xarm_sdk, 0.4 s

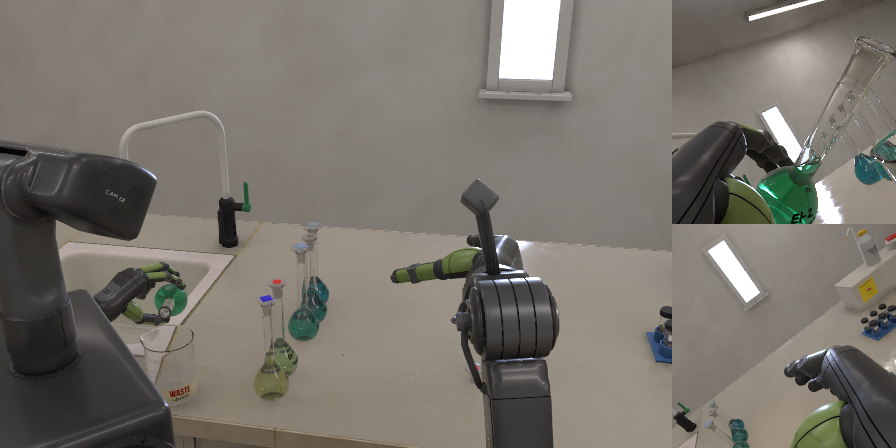R 434 -109 1281, -5 94 -34, 100 7 3, 96, tips 15 -12 123, 21 106 124, 4 106 125, -13 107 122, -28 104 102. L 305 478 1000, 83 13 -54, -52 -15 -84, 51, tips 15 -14 124, 24 -79 126, 7 -82 125, -10 -43 56, -22 -42 51. Camera -63 -669 1641, 50 78 -39, 84 -54 -1
right.set_servo_cartesian([433.5, -109.3, 1281.5, 175.7, -70.2, 98.0])
right.set_gripper_position(850)
right.move_thumb(14.9, -12.0, 123.1)
right.move_index(21.1, 105.6, 124.2)
right.move_middle(3.9, 106.3, 125.3)
right.move_ring(-12.6, 106.7, 121.6)
right.move_little(-28.2, 104.3, 102.2)
left.set_servo_cartesian([305.2, 478.3, 1000.5, -123.0, -3.3, -78.8])
left.set_gripper_position(454)
left.move_thumb(14.8, -14.1, 124.4)
left.move_index(23.9, -79.1, 125.5)
left.move_middle(6.6, -81.7, 125.2)
left.move_ring(-9.7, -43.0, 55.7)
left.move_little(-22.0, -41.7, 51.0)

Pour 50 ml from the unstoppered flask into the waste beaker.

right.set_servo_cartesian([433.5, -109.3, 1281.5, 175.6, -70.3, 98.0])
left.set_servo_cartesian([305.0, 478.2, 1000.8, -123.0, -3.3, -78.8])
left.set_gripper_position(322)
left.move_thumb(16.4, -36.9, 120.2)
left.move_index(22.7, -68.3, 124.3)
left.move_middle(6.4, -70.5, 123.1)
left.move_ring(-9.8, -43.2, 55.6)
left.move_little(-21.7, -41.7, 50.9)
